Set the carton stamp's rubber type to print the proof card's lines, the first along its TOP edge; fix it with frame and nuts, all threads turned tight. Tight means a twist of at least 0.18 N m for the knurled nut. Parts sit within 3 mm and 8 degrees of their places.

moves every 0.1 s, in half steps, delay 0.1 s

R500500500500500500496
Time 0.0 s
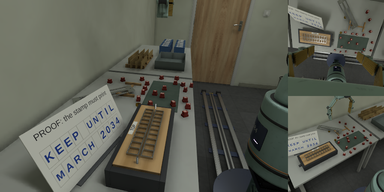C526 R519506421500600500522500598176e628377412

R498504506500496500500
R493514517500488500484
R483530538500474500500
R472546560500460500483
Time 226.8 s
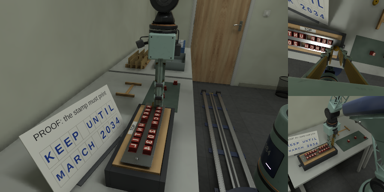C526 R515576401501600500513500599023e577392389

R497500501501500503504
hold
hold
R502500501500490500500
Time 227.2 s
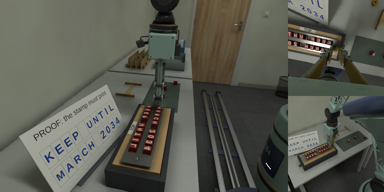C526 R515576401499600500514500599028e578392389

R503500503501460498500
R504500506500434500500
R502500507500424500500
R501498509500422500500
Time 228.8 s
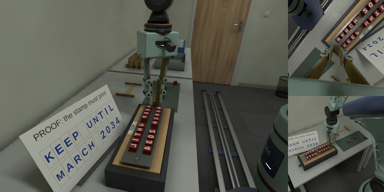C526 R511576404500600500411500455028e575394391

R494500493499418502500
R498500493500418500500
R499500491500428500493
R500500494500460500500
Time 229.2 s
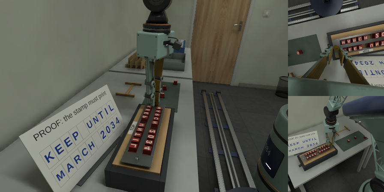C526 R510576403500600500453500412028e575394390

R501500498500488500500
R500500500500500500492
R500500500500512500500
R501500503500542500500
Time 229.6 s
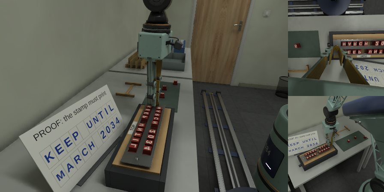C526 R510576402500600500462500408025e575394389

R504502506500572500504
R504502506500582500500
R505502504500582500500
R506502502500580500500
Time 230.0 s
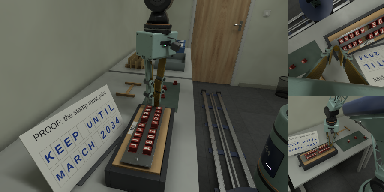C526 R511576403500600500421500439025e575394390

R506502502500580500500
R506502502500580500500
R506502500501580498500
R505500498501580498500
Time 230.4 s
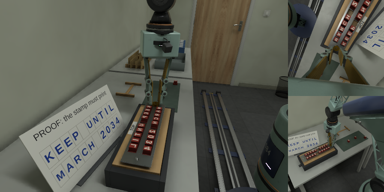C526 R513576404499600500400499495025e576393390

R505502498500580500500
R505502498498580499500
R503502497498580499500
R502500494501580498500
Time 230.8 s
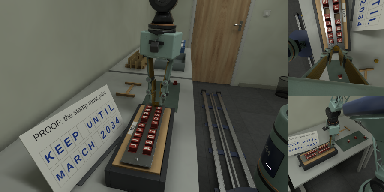C526 R514576403500600500415500553025e577393390

R502500494500580500500
R500500494499580502500
R500500494499580502500
R498500495500580500500
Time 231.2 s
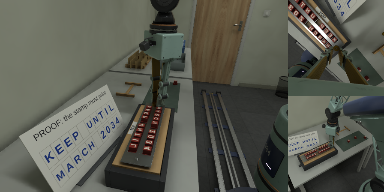C526 R515576402500600501461499592025e578392389

R498500495497580501500
R498500495497566501500
R496500499499534502500
hold
